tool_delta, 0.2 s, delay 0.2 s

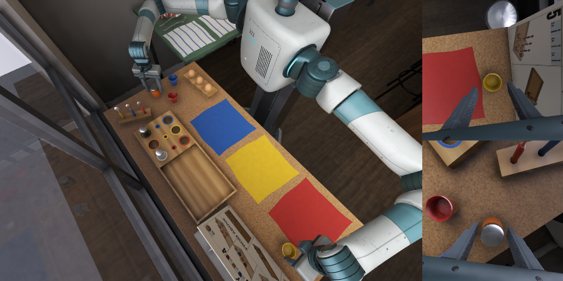R -318 855 714, 0 100 0, -99 0 11, 65. L 292 784 -68, 0 100 0, -77 0 -64, 66. Base. Camera 892, 0 91 42, 100 1 0

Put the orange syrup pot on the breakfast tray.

R500500499500500500493 L500500500500500500500 B500500500
